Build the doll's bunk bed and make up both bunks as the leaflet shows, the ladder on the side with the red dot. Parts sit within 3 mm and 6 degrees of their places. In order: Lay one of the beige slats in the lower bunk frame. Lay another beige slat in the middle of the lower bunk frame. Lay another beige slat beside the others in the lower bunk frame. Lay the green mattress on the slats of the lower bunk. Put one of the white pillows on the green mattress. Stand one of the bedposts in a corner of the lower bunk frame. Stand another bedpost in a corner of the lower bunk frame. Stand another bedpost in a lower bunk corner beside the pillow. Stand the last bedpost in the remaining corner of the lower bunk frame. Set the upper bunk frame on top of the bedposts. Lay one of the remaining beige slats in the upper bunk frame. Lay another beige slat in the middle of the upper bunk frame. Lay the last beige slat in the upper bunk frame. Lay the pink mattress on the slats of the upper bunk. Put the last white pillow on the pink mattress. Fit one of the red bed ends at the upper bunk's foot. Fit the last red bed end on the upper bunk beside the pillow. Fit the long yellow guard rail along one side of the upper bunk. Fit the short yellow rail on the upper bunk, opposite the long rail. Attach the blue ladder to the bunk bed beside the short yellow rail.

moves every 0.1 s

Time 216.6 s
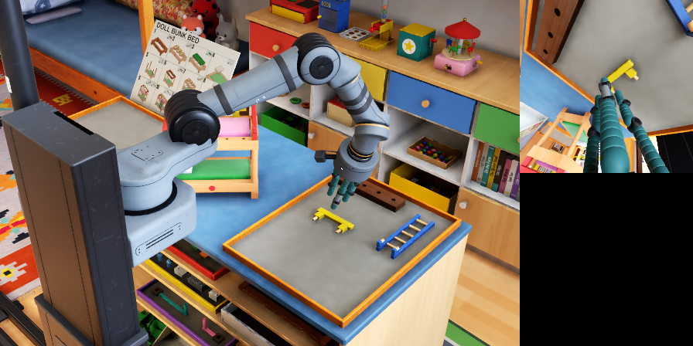C534 R550757605477591534563540433034e530645571

R501516502508491515500
R500509502505495508500
R501504501503498503500
hold
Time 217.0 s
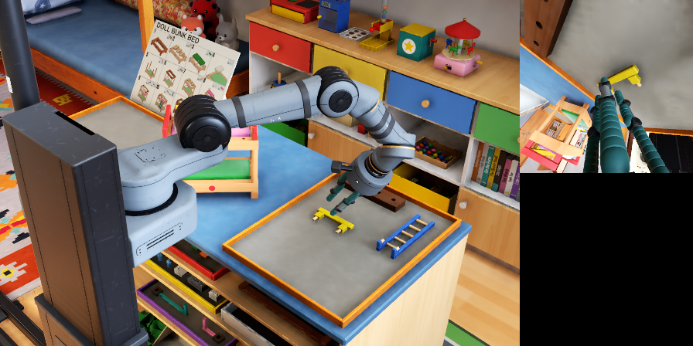C534 R550762605460584537561554442034e538659567

hold
hold
hold
hold
R500500501
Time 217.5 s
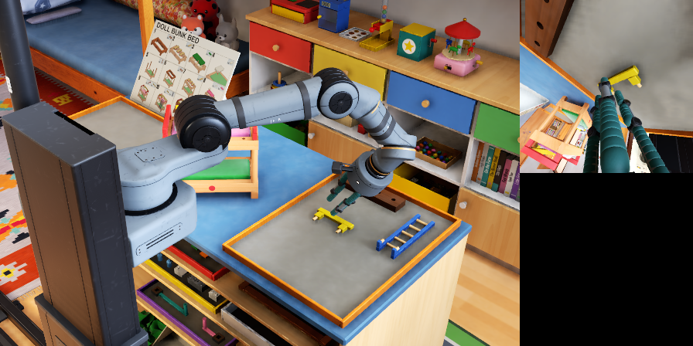C534 R550762605460584538561555442034e538659567

hold
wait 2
R498510500499500500500
R496520499499500500495
R497519500
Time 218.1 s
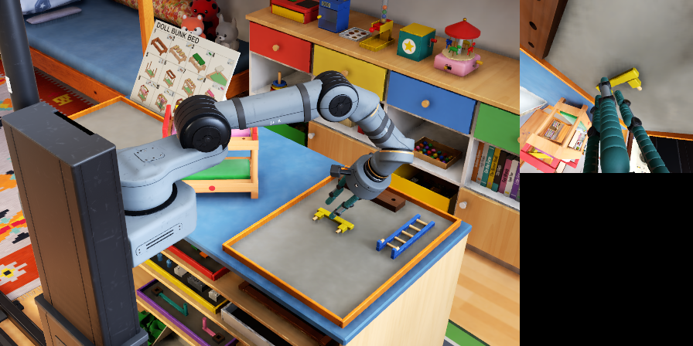C534 R549766605460584537561554442033e538662568

R500513500
R500506500
hold
R500500500
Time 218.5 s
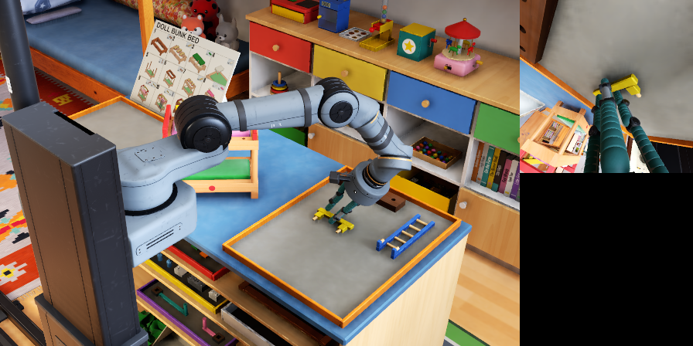C534 R549769605460584537561554442029e538665568

R500500500500500500490
R500500500
hold
hold
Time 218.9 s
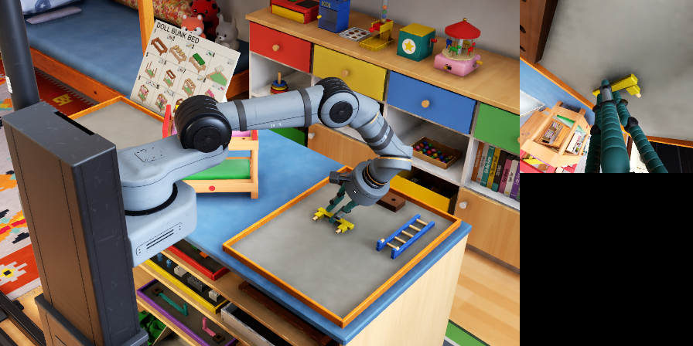C534 R549769605460584537561554442022e538665568

hold
hold
hold
R500500500500500500507
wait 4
R498488500501499500490
R494476501502499499500
R483466504507497497500
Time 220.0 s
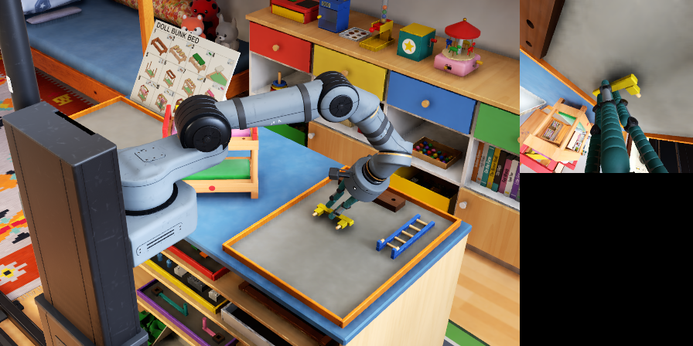C534 R548764606461584538562555443022e537659567

R471462507512494496500
R466459509515493495500e478460496
R465459509516492495500
R465459509516492496500
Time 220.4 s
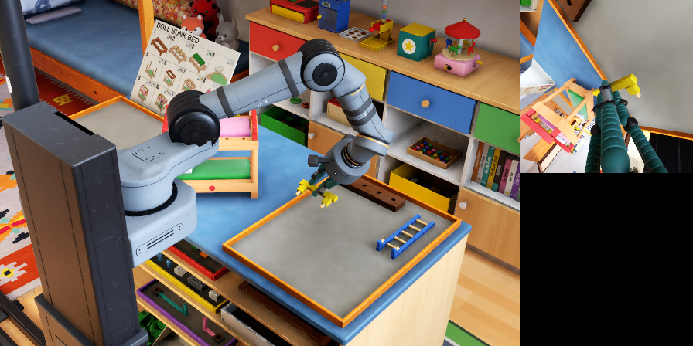C534 R534747609464578552571558461021e528641566

R466458509516492496500
R466458509516492495500
R465458509516493495500
R464458509517493496500
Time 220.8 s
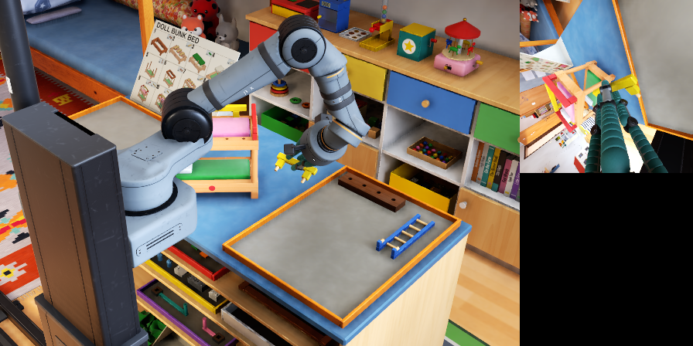C534 R520729613465567565579558482021e517627563

R464459509517492496500
R462465510519491494500
R457471511521490493500e484496496
R451479512522490493500
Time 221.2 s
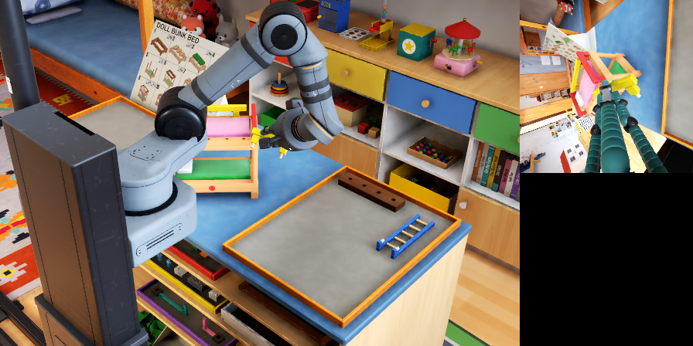C534 R503713617462551577585551508021e508621560

R448486513523489493500
R448490513524489492500
R448491512524489491500
R446492512524489491500
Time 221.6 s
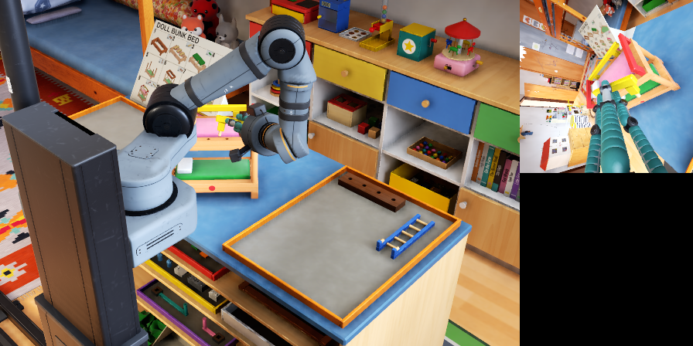C534 R480708623455526585587532536021e510629560

R446495512523489491500
R448502511522489491500e502543517
R454509509521490492500
R470516506513494495500
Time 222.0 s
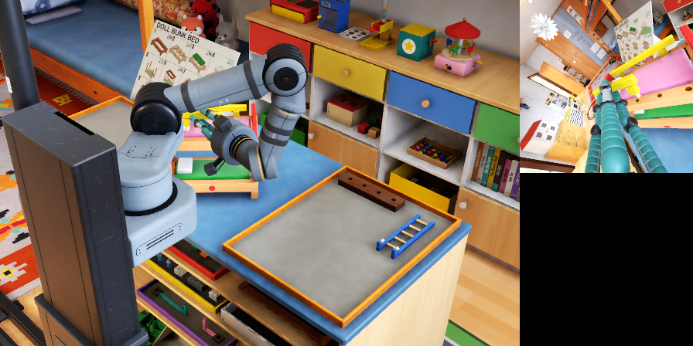C534 R457708628444503583583505556021e511648567

R487520503505497497507
R497515500
R499508500
R500503500
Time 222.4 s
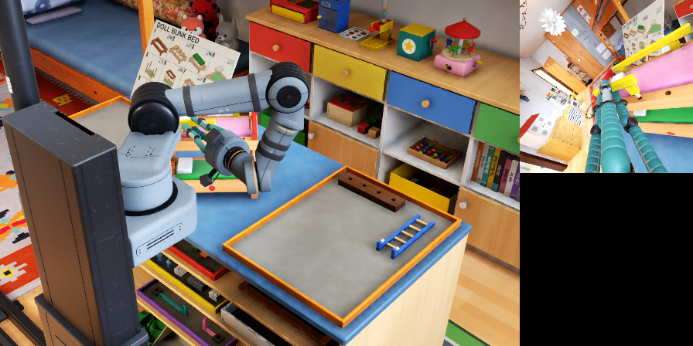C534 R454714628442500581581500558022e512657570

R500502500500500500500
hold
hold
hold
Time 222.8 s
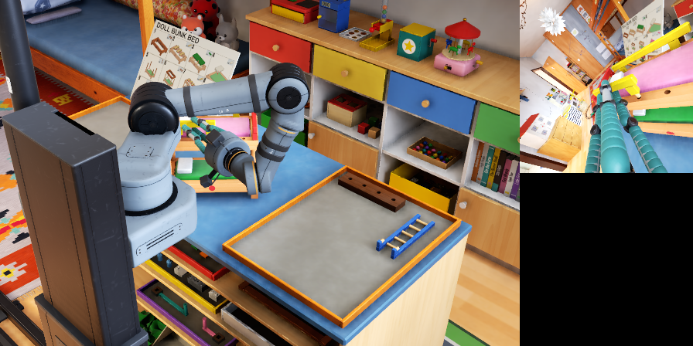C534 R454715628442500581581500558022e513658570

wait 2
R500500500500500500490
R499500501
R498500501
R498502501
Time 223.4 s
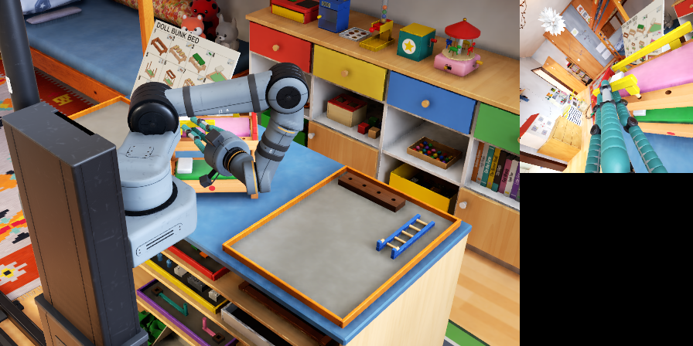C534 R454715629442500581581500558021e512658570

R499504500
R500505500
R500505500500500500507
R500506500
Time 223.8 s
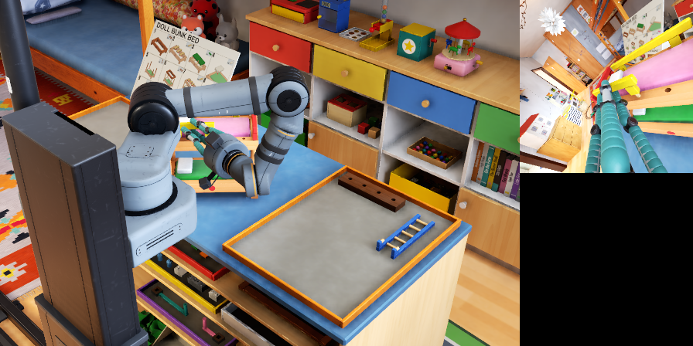C534 R453717629442500581581500558021e513660570

R500505500
R500505500
R500505500
hold
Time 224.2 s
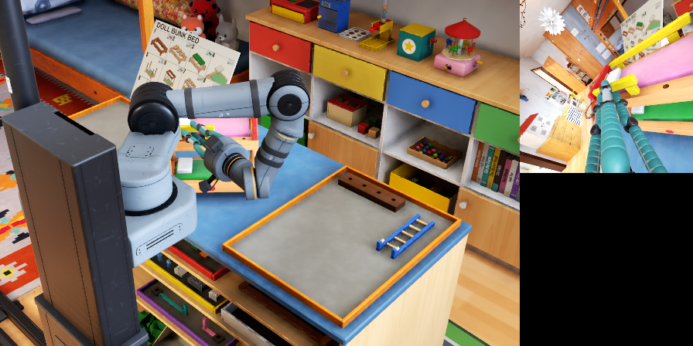C534 R453719629442500582582500558022e513663570

R500501500
hold
hold
R500500500500500500510
R500500500500500500507
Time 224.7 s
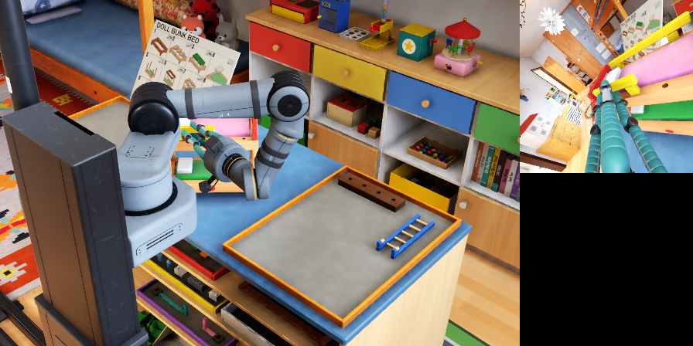C534 R453719629442500582582500558024e513663570

hold
hold
hold
hold
R507500491e502497488
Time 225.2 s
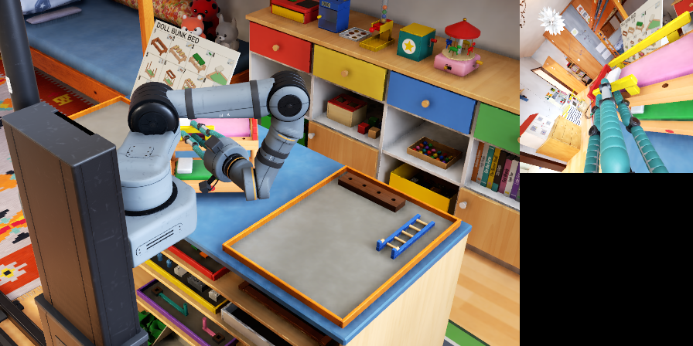C534 R453719629442500581581500558029e513663570

R513496483500500500494e504493478
R513480485499500499500
R512467491498501497500
R524479489495502492500
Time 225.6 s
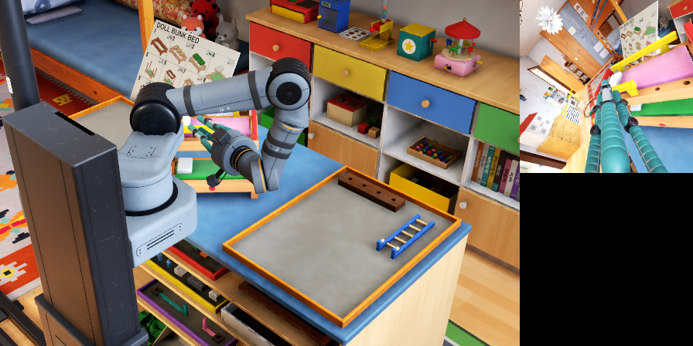C534 R460710623443504582582498557023e513652562

R539498483492502487500
R547512479491503486500
R547519480491503485500e495481486
R546521481491503485500e493485489
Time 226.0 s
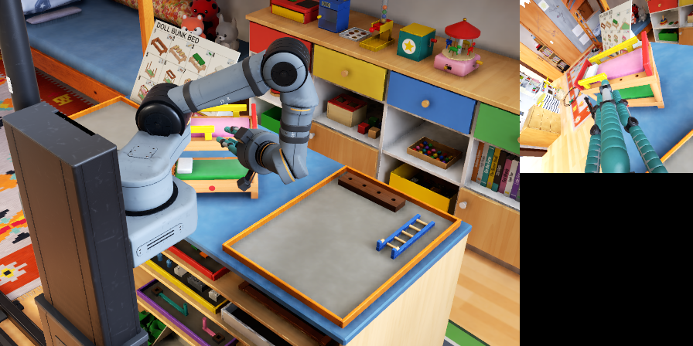C534 R480716614450528582583488554023e511637555

R545521481490503485500
R546522480490504485500
R546522479490504485500
R547521479490504484500
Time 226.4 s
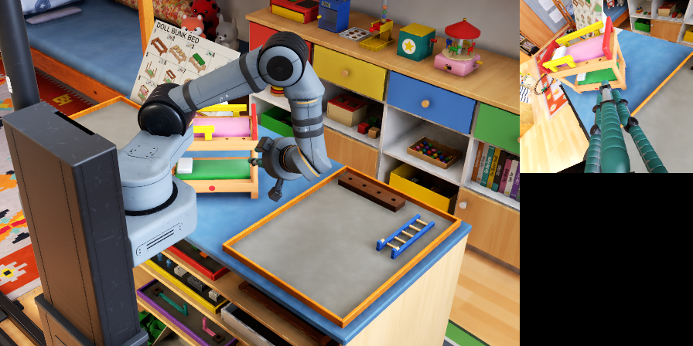C534 R500725605463550579582477553023e510633551

R546520480490503484500
R546521480489504485500
R546521480489504485500e496500500
R546520480490504484500e495503500
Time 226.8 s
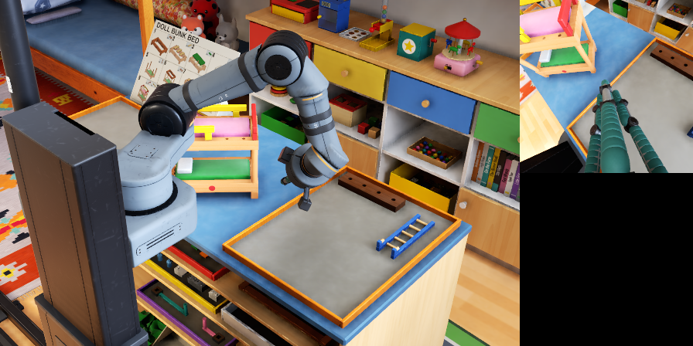C534 R520735596481567571578466553023e509631549

R546520479490503484500
R546520479489503484500
R547521479489504485500
R546520480489504485500
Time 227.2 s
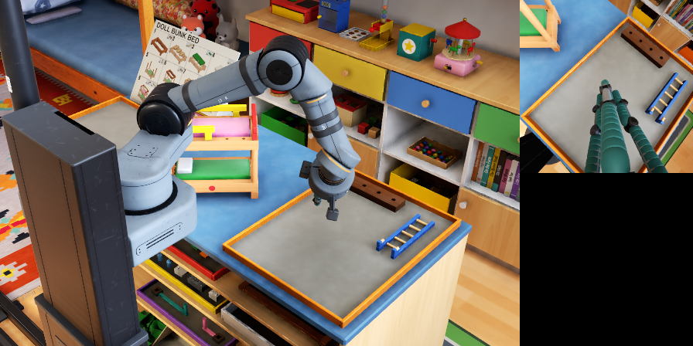C534 R541744587500580561572458555023e510634549

R546519480489504484500
R546519479490504484500
R546520479490504484500
R546520479489504484500
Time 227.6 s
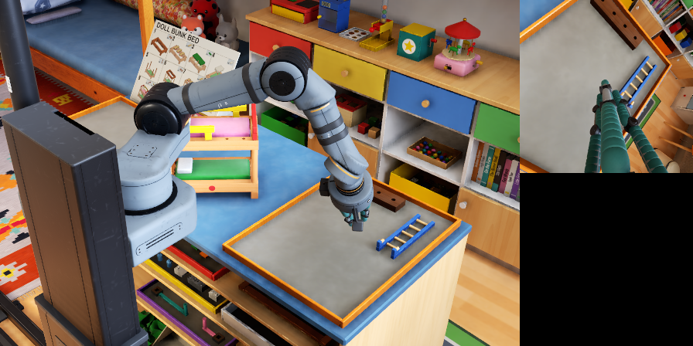C534 R561752578522585548564450559023e511640549

R543519481490504485500
R530519486493503489500
R517519492495502493500
R508513497e493517503
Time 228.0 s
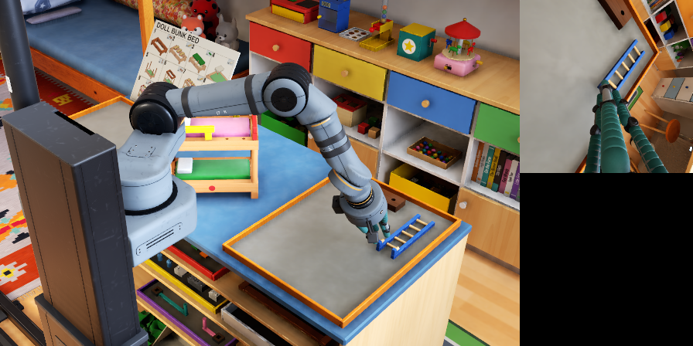C534 R573760572535585539558447562023e512649550

R502506500499501498500e493509503
Re496502502
R500500501
hold
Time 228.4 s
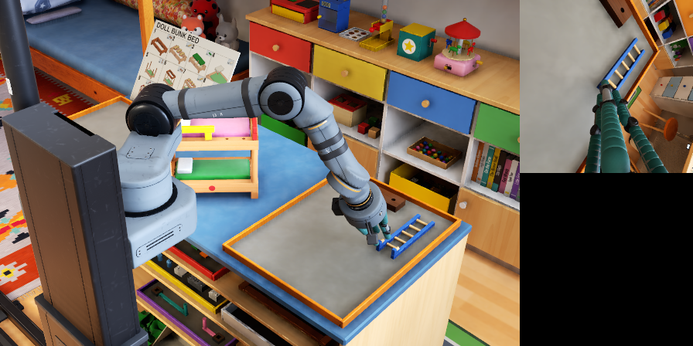C534 R573761572537585539558447562023e511651551

hold
R499511501
R498520502500500501500
R498519501
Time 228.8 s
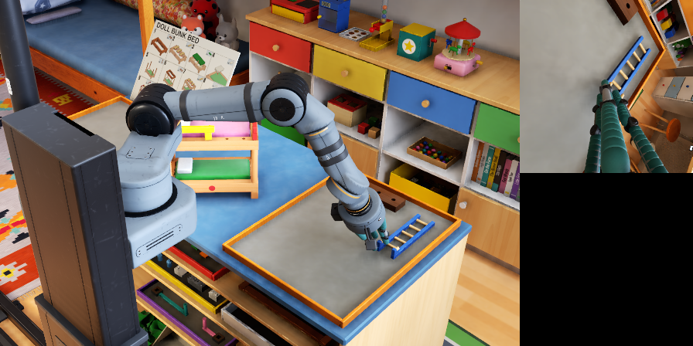C534 R573765573536585539558447562023e512655551

R499512500
R499506500
hold
hold
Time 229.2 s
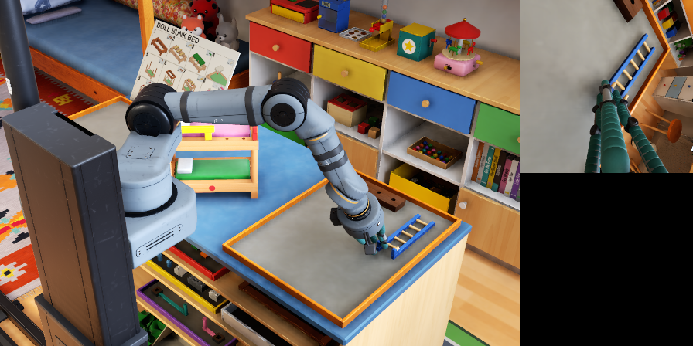C534 R572769573536585539559447562023e512658551

R501500500500500500487
R500500500
hold
hold
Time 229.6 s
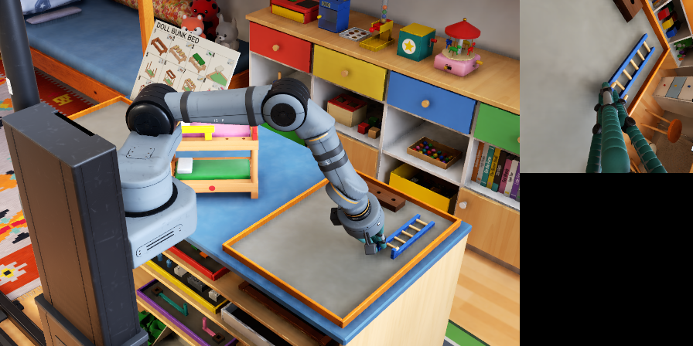C534 R572769573536585539559447562013e512658551

hold
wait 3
R500498500500500500487
R500495500
R500487500
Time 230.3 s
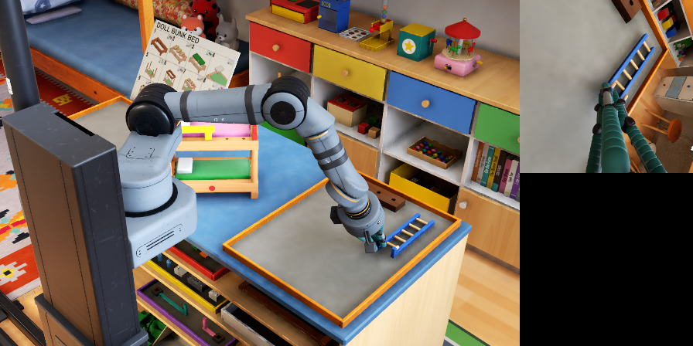C534 R572767573536585538559447562012e512657551

R500479500
R500475500
R500476500
R500485500
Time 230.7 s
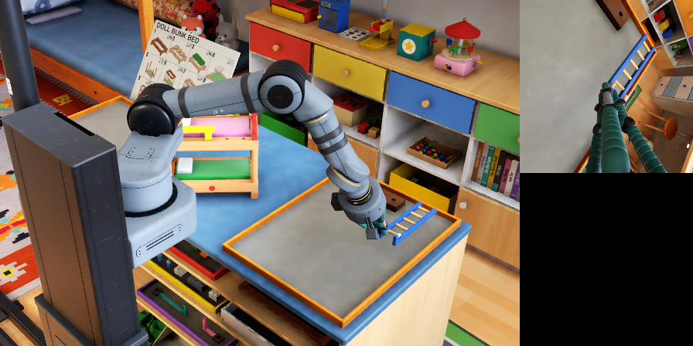C534 R572757573536585538559447562012e510648551

hold
R501500500
hold
hold
hold
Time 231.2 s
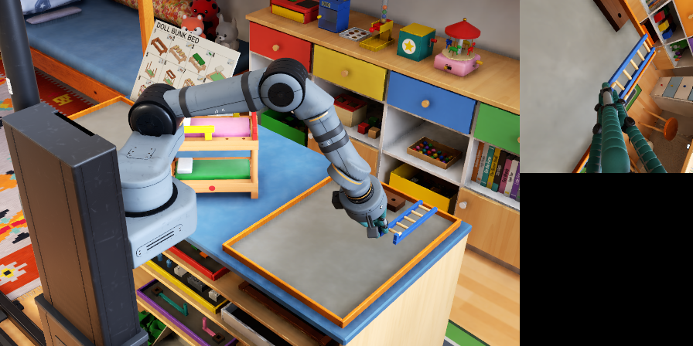C534 R573757573536585539559447562012e511647551

R500497500e496499500
R500490500e496492500
R500482500e498483500
R500477500e500477500
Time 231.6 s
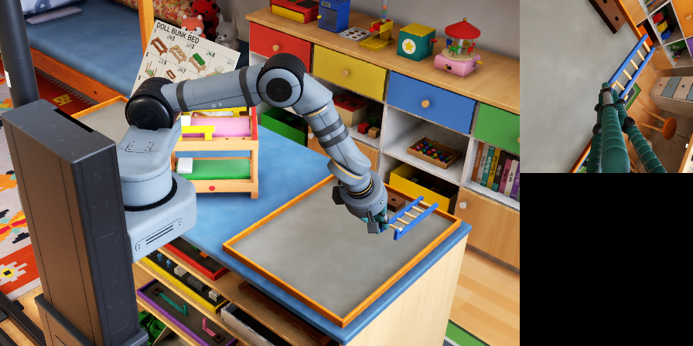C534 R572752573536585539559447562012e510643551

R500473500e499473500
R500473500e499473500
R499475500e500475500
R500479500e499479499
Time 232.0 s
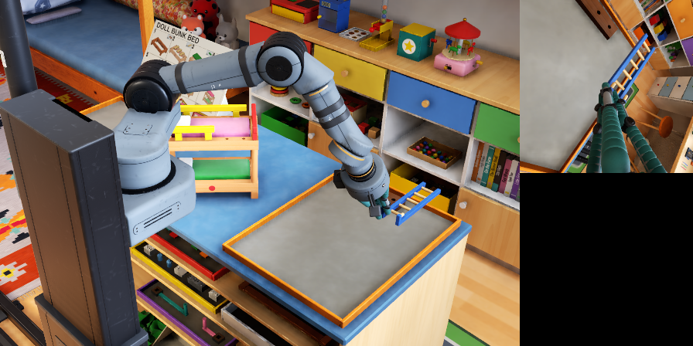C534 R572741573536585538559447562012e509632551

R501480500e500480500
R500480500e500479499
R500483500e500482499
R500490500e499490500
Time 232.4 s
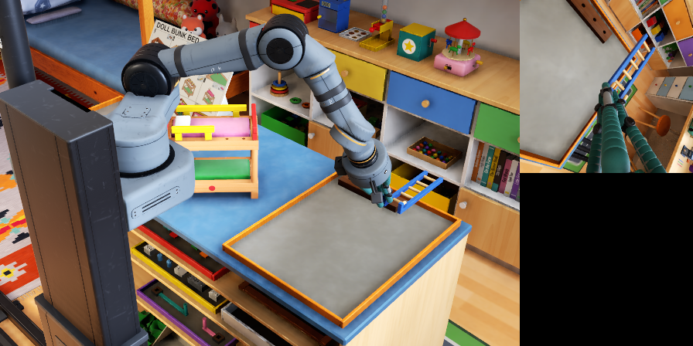C534 R572732573536585538559447562012e510623551

Re500497500
hold
hold
hold
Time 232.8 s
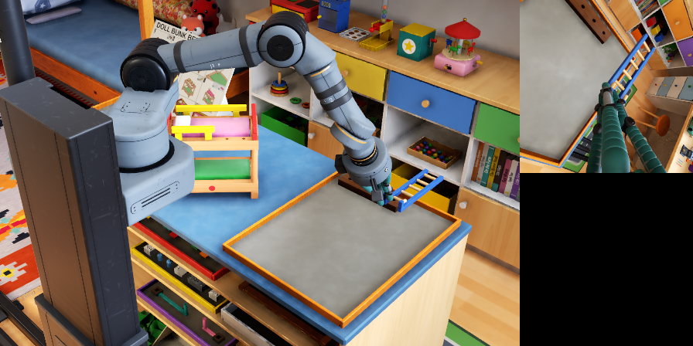C534 R572732573536585538559447562012e510622551

hold
hold
B500503500
B500513500
B500527500
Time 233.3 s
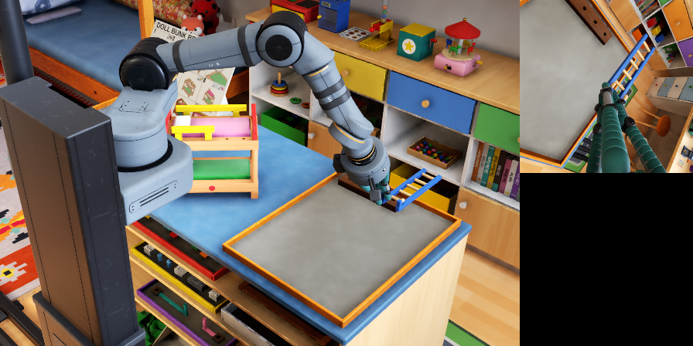C534 R571732574535585539559447561012e508622553

B500541500
B500552501
B500556501
B500554500
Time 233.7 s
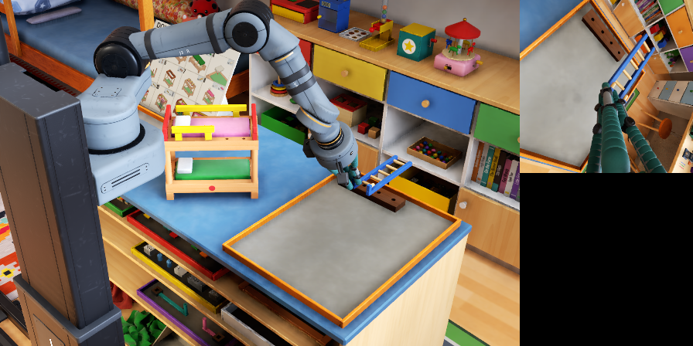C534 R553732591536585538558447562012e493622567

B500546500
B500535500
B500519500
hold
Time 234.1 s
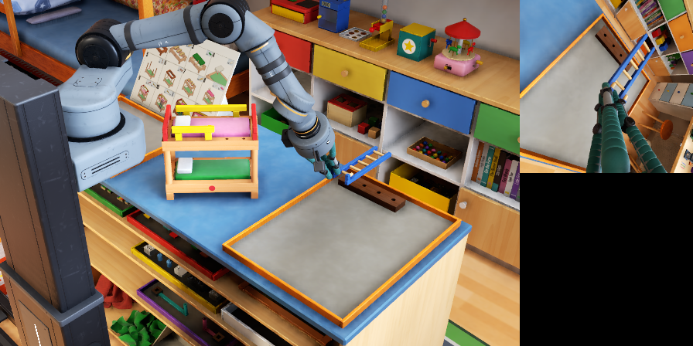C534 R543731601536585538558447562012e481622579

hold
hold
hold
hold
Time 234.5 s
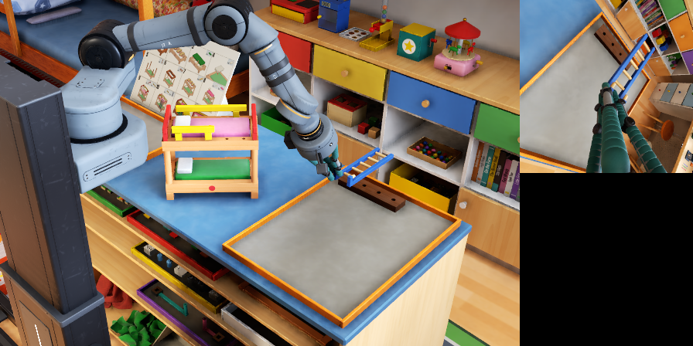C534 R545732599536585539559447562012e482622578

hold
hold
hold
hold
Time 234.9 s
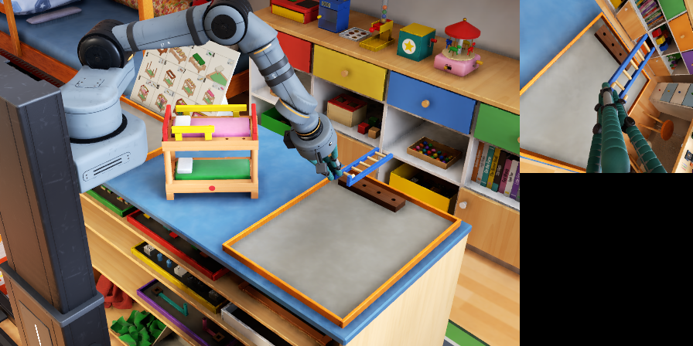C534 R545732599536585539559447562012e482622578

hold
hold
hold
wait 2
R498500500499501500500
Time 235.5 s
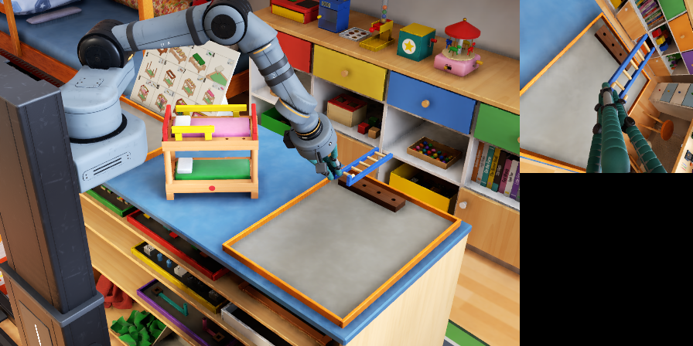C534 R545732600536585539559447562012e482622578

R491498503491503502500
R483496506484505503500
R481495508483506503500
R483496507485505503500
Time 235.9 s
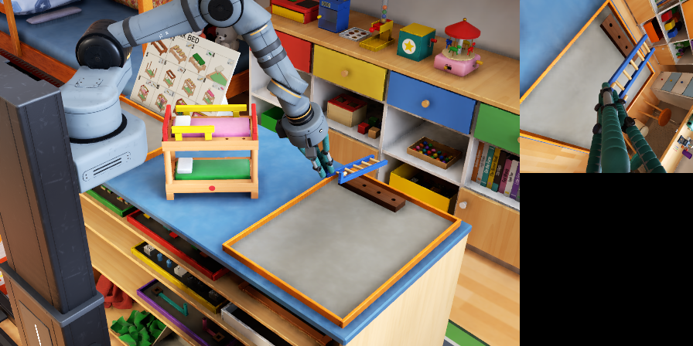C534 R539730601535591521564461566012e479615588

R486496505486504503500
R488497504487504503500
R488497505488504502500
R488497505489504502500
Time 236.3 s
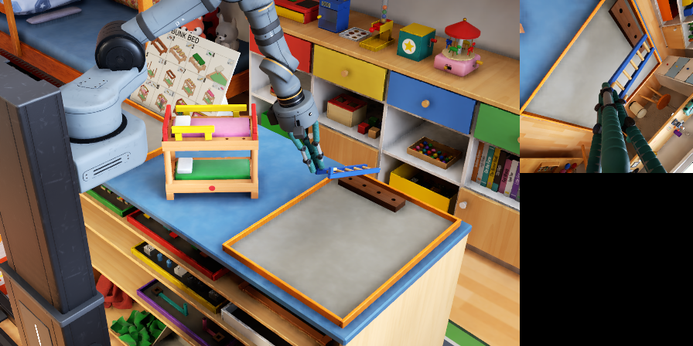C534 R533729604533594500569476568012e483606599

R487497503489504502500
R487497501490504503500
R487497503489504503500
R482496506484505503500
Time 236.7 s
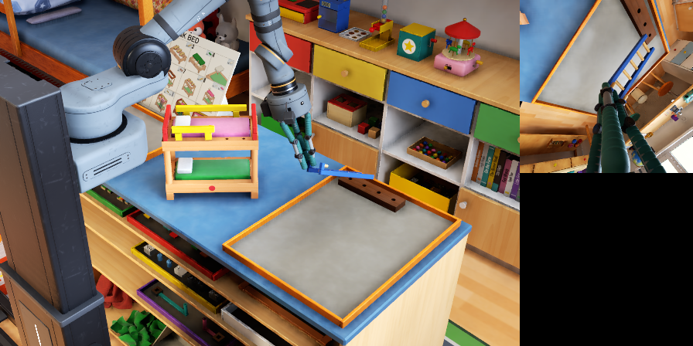C534 R528727604529594482574489566012e487602608

R476494509480506504500
R469492513477506506500
R465491514474505508500
R463490515475501511500
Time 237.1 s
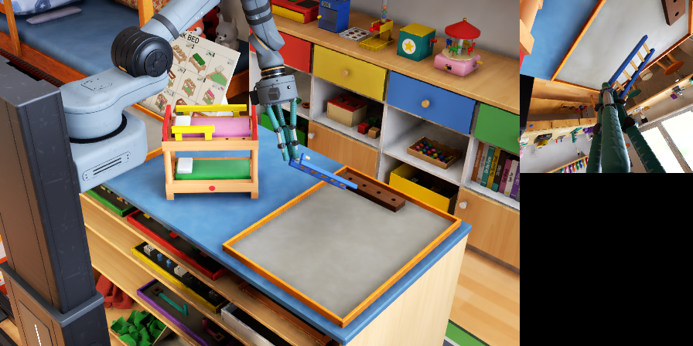C534 R516724608519584449579518558012e481610626

R462490516477496514500
R463490516481491517500
R465490516486487520500
R467490515490485522500
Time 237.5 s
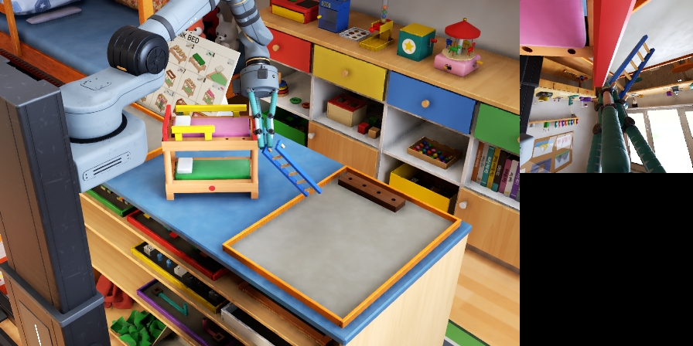C534 R500719615507569428563553557012e473621639

R469491513491485522500
R470493513491485522500
R470494514491485522500
R470496517491485522500
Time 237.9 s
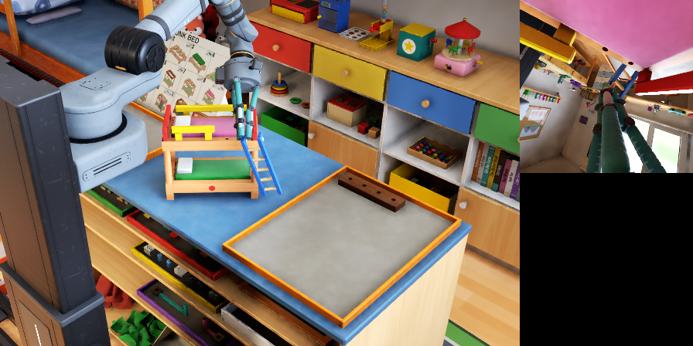C534 R487715620503560420528576559012e465626646

R470500520492485521500
R477504522494488516500
R488508523497494509507
R496508517499498503500
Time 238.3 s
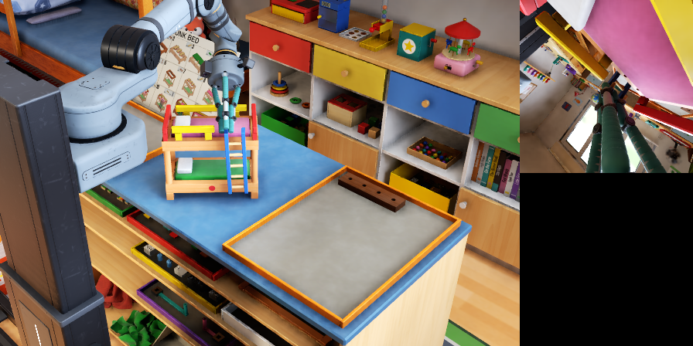C534 R477717630503553415499585553012e456638652

R500506508
R501502503500500500500
R501501501
hold
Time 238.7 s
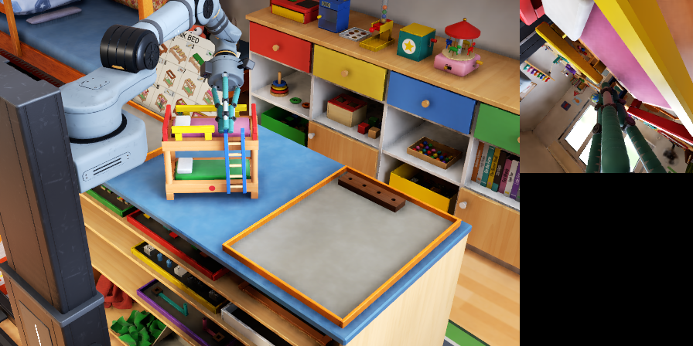C534 R476718632503553415498585553013e456642653

hold
hold
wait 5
R500500500500500500490
R501500501500500501500
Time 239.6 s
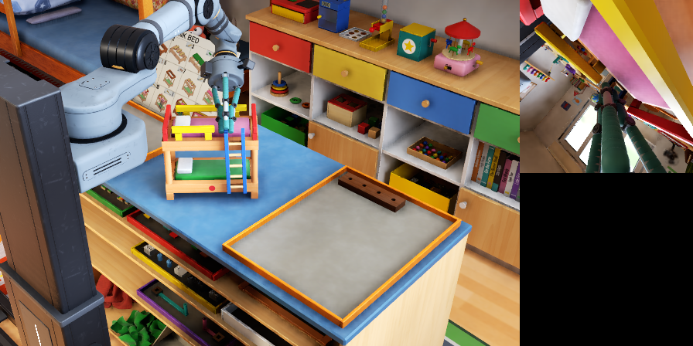C534 R477718632503553415498585553012e456642653

R501501503
R501501503501500502500
R500501503
R501503502500499501500
